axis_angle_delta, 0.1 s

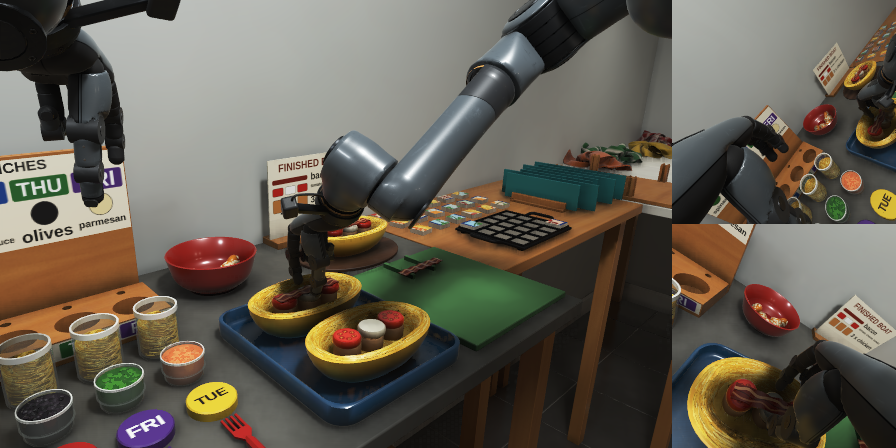R 525 38 77, 2 -1 -100, 95 -32 2, 16, tips 17 24 123, 26 69 125, 6 44 74, -13 40 66. L 481 336 299, 16 -8 -98, -86 47 -17, 75, tips 17 -1 124, 28 -93 125, 6 -92 125, -13 -40 66. Base. Camera 16 506 392, 66 -68 -31, -72 -70 1

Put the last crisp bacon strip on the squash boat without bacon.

right position: 0.0 -0.4 1.6; gripper: 1.5; thumb: 0.0 0.1 0.1; index: 0.0 -0.1 0.0; middle: 0.0 0.0 0.0; ring: 0.0 0.0 0.0
left position: 0.0 0.0 0.0; gripper: 7.5; thumb: 0.0 0.0 0.0; index: 0.0 0.0 0.0; middle: 0.0 0.0 0.0; ring: 0.0 0.0 0.0
base: 0.0 0.0 0.0
